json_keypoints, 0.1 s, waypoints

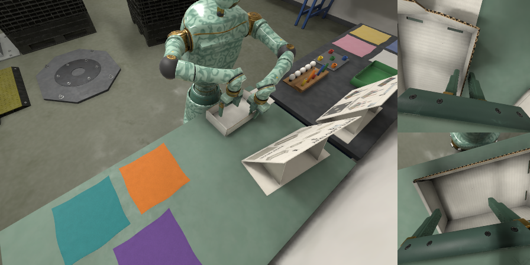R 492 -127 87, -1 0 -100, -18 98 0, 110. L 555 0 39, -5 -1 -100, 98 19 -5, 22. Base. Camera 1005 -571 818, -51 26 -82, 45 89 0
{"right": {"points": [493.0, -127.4, 206.6, 504.1, -191.2, 86.5, 480.4, -63.3, 86.8]}, "left": {"points": [560.9, 1.0, 158.6, 575.4, 4.3, 37.7, 534.1, -3.9, 39.8]}, "base": [0.0, 0.0, 0.000]}

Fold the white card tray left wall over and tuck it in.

{"right": {"points": [492.4, -126.7, 207.0, 503.1, -191.1, 87.1, 480.1, -63.2, 86.8]}, "left": {"points": [561.2, 1.4, 158.6, 575.2, 4.5, 37.6, 533.8, -3.2, 39.9]}, "base": [0.2, 0.5, 0.000]}
